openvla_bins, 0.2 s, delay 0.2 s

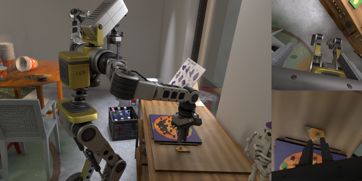R 203 213 855, -5 94 35, -86 13 -49, 18. L -155 -254 1365, -6 94 34, 61 31 -73, 110. Base. Camera 549, 6 -94 -34

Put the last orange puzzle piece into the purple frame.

128 131 129 128 128 128 41 128 128 128 128 128 128 255 128 128 128
